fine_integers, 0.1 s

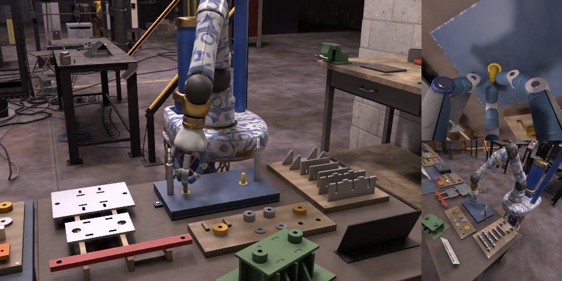R 449 -245 888, 0 -16 -99, 83 55 -9, 14, tips 0 -16 145, 13 8 145, -12 7 146. Base. Camera 1513 -588 1388, -88 34 -33, 36 93 0
44897,-24463,88809,14367,27045,-2174,1367,0,-1587,14514,1303,766,14539,-1162,693,14571,0,0,0

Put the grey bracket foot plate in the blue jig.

44901,-24461,89487,14374,27056,-2176,1980,0,-1787,14614,1603,966,14639,-1492,853,14598,1,-1,-1
